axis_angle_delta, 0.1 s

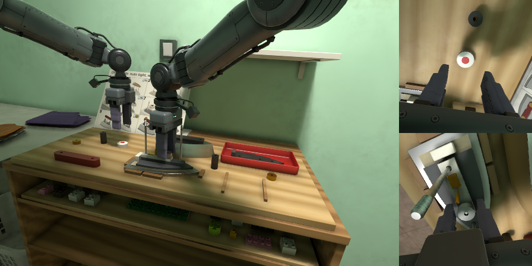R 318 -2 74, 1 0 -100, 99 -15 1, 35. L 414 207 105, 0 0 -100, 100 2 0, 52. Base. Camera -204 -221 321, 92 22 -31, 25 -97 7

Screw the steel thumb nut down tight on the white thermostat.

right position: -0.2 0.0 0.0; rotation: 0.00 0.00 1.00 29.0
left position: 0.0 0.0 0.0
base: 0.0 0.0 0.0
